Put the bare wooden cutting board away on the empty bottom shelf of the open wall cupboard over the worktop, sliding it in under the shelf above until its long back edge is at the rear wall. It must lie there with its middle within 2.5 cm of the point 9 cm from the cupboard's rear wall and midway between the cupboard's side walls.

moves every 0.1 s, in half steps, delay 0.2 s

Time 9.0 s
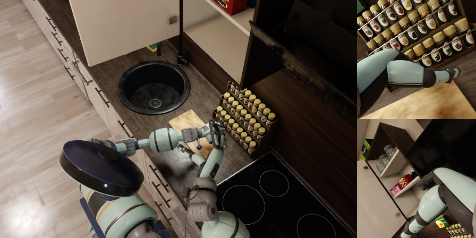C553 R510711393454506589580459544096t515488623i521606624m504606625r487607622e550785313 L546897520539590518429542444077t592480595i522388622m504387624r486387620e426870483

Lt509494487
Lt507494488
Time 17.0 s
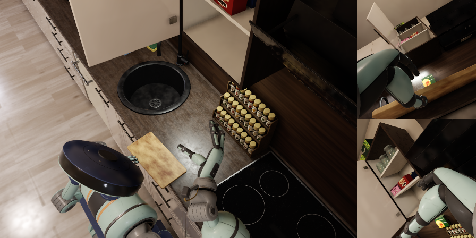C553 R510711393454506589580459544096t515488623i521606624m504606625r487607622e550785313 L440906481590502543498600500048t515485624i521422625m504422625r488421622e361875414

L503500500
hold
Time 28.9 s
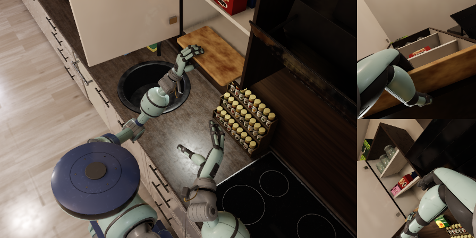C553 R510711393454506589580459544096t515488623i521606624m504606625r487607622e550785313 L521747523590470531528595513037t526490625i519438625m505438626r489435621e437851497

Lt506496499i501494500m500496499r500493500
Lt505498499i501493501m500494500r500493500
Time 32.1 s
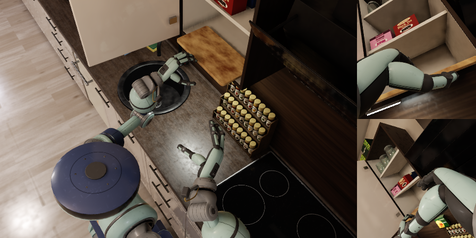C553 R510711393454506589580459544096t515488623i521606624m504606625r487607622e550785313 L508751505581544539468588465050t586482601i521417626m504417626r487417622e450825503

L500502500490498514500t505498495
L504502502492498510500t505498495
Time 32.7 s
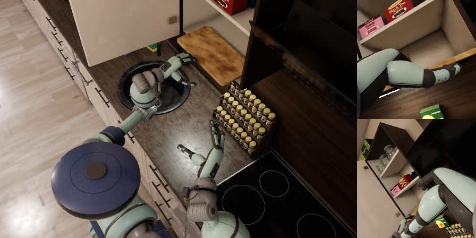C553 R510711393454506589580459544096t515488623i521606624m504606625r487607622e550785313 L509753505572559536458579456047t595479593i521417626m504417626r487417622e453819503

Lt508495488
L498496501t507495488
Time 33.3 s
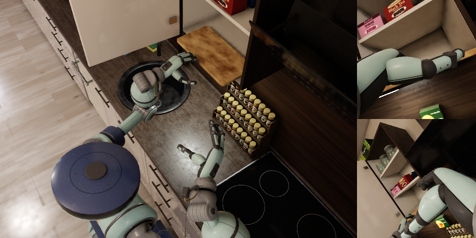C553 R510711393454506589580459544096t515488623i521606624m504606625r487607622e550785313 L510752506572560535457578455038t609470573i521418626m504417626r487417622e453818503

L545498530498500504500t502496493i501498499
L548498532498500504500t502497494
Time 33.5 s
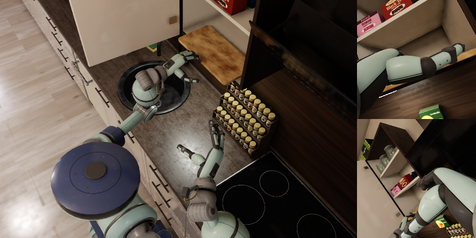C553 R510711393455506589580459544096t515488623i521606624m504606625r487607622e550785313 L513752508572560535456578455035t611468568i521418626m504417626r487417622e453818503

L548498532t502498495i501497499
L547496531497500502500t501498496i501497501m499499501
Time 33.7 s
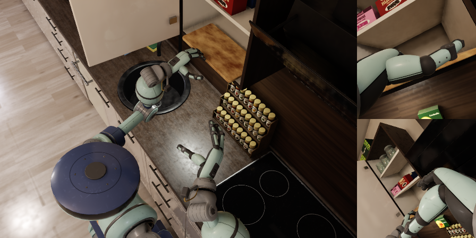C553 R510711393455506589580459544096t515488623i521606624m504606625r487607622e550785313 L520752512571562534455576454032t612465563i521418625m504417625r487417622e455817502

L547496531497500502500t501498497i500498501
L547496531499502503500t500499498i499501502
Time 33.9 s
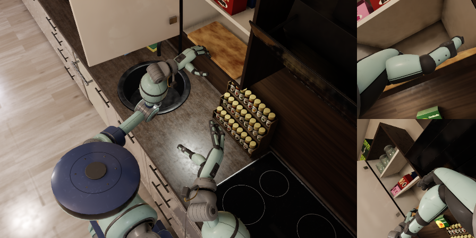C553 R510711393455506589580459544096t515488623i521606624m504606625r487607622e550785313 L524752515570563533454576454032t613464561i522417625m505417625r487417622e456817501

L547498531499502503500t500499498i499501501
L546498529498500501500t500499498i498501501
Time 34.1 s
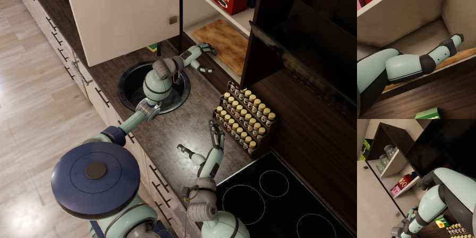C553 R510711393455506589580459544096t515488623i521606624m504606625r487607622e550785313 L529752519569564532453574453031t614463558i522416625m504416625r487417622e457815501

L545500530t500499498i499500499m501501500
L542500530t500499498i499498498
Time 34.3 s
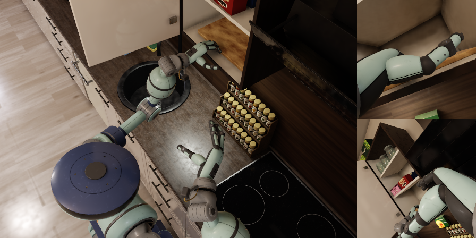C553 R510711393455506589580459544096t515488623i521606624m504606625r487607622e550785313 L535752522569566532451574453030t614462557i521417626m504417626r487417622e458814500

L538500525i501495498m501500499
L528498517t501499498i501499500
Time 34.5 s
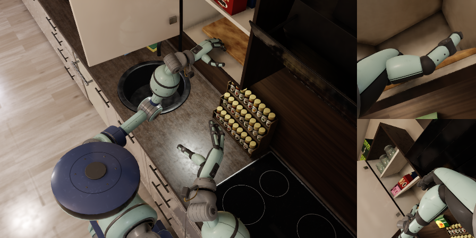C553 R510711393455506589580459544096t515488623i521606624m504606625r487607622e550785313 L540752526568566531451573452029t614461556i520418626m504417625r487417622e460812499

L518498512t501499498i502500501m500498500
L510498508
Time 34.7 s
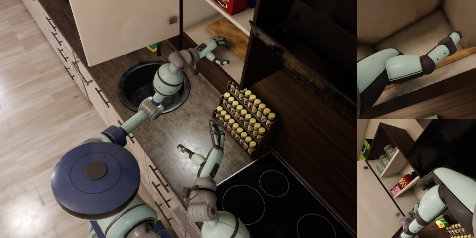C553 R510711393455506589580459544096t515488623i521606624m504606625r487607622e550785313 L545752529568566531451573452028t614461555i520417625m504418625r487417622e461811498

L509500506t500499498i502500501m499499501
L507500503t500499498i501499501
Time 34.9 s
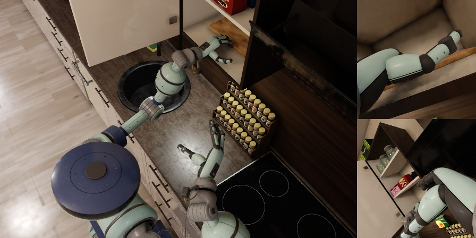C553 R510711393455506589580459544096t515488623i521606624m504606625r487607622e550785313 L548752531568566532451573452027t615460553i521418625m505418625r487417622e462810498

Li500497501m499498502
Lt500499498i499494500m499497502
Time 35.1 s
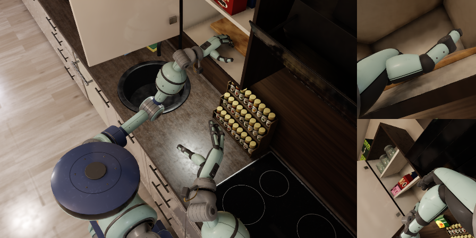C553 R510711393455506589580459544096t515488623i521606624m504606625r487607622e550785313 L548752531568566532452573452027t615460552i522419626m504418625r487417622e462810497

L503502501t500500499i498492499m499495501
Li498495498m500494500
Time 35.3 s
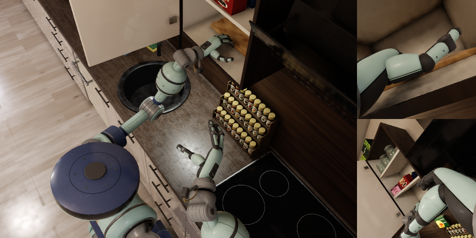C553 R509711393455506589580459544096t515488623i521606624m504606625r487607622e550785313 L548752531569565532452574453025t615459551i521420626m503418626r487417622e462809497

L495500496t500500499i498495498m501493499
L478496486i499494498m503492499
L459488472t500500501i501498500m503494499
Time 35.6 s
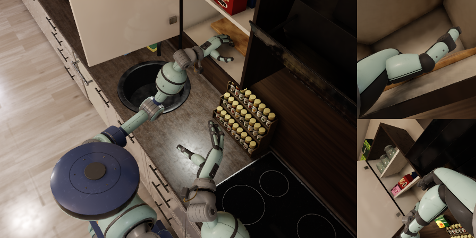C553 R509711393455506589580459544096t515488623i521606624m504606625r487607622e550785313 L548752531569565532452574453026t615459550i520417625m503417626r487417622e462810497

L443480462501500497500i501502501m501502500
L430472453504500492500t500500501i501504501m499505500e487512509
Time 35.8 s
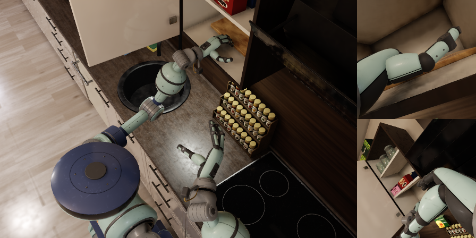C553 R510711393454506589580459544096t515488623i521606624m504606625r487607622e550785313 L546752530568566532452573452031t615459549i519413624m505411625r487417622e461810498

L425470449506500491500t500500499i501503501m498506500e485514510
L423468451508498490500t500500499e488510508
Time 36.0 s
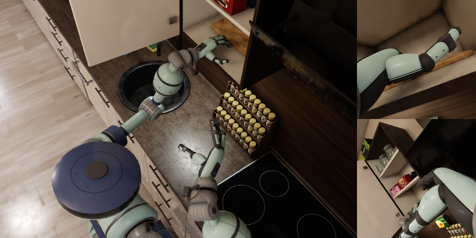C553 R511711394454506589580459544096t515488623i521606624m504606625r487607622e550785313 L542750527569565532452574453032t615459550i520414624m506411625r487417622e461811499

L426470451507498488500t500500501e488506508
L433470454507498488500e492504506
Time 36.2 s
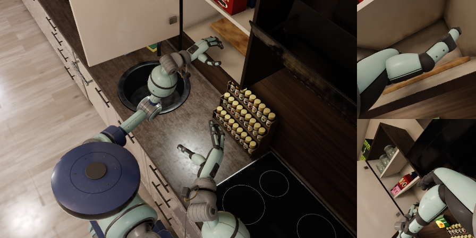C553 R510711393454506589580459544096t515488623i521606624m504606625r487607622e550785313 L533747521572561534455577455028t615459550i521416625m505415625r487417622e458812500

L438472458506498491500t501500500e495504503
L447476464506498494500e500502500
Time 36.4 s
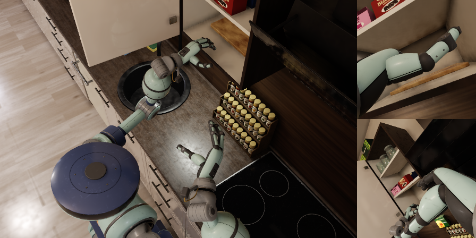C553 R510711393454506589580459544096t515488623i521606624m504606625r487607622e550785313 L524742515575556537461581457027t615459551i521417625m504417625r487417622e456812502

L458480470504498495500t501501498
L473488482502500496500
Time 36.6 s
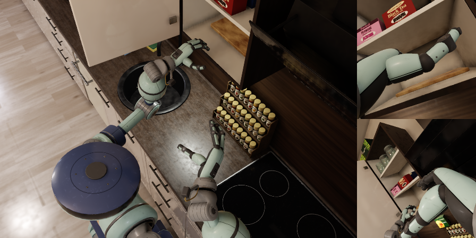C553 R510711393454506589580459544096t515488623i521606624m504606625r487607622e550785313 L519741512576553538463583458027t615459551i521417625m504417625r487417622e456812502

L488494493t500501500
L496498498t499499501
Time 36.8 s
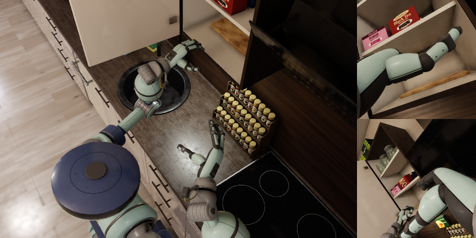C553 R510711393454506589580459544096t515488623i521606624m504606625r487607622e550785313 L514738509576551540465584459027t616459550i521417625m504417625r487417622e456811502

hold
hold
